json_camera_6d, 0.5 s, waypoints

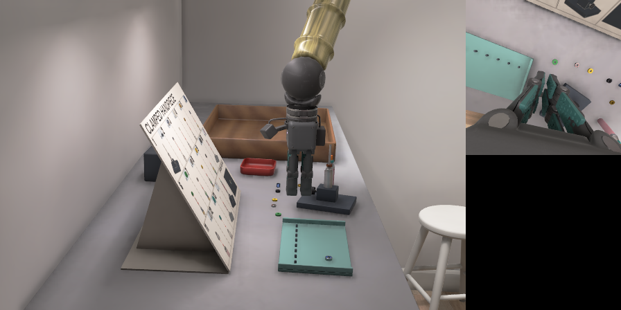R 140 66 1297, -1 96 29, 3 -29 96, 8. Camera 497, 2 -96 -28
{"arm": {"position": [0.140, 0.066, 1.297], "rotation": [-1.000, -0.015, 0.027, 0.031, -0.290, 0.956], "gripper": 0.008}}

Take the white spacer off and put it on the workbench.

{"arm": {"position": [0.138, 0.118, 1.312], "rotation": [-0.999, -0.021, 0.026, 0.031, -0.286, 0.958], "gripper": 0.005}}
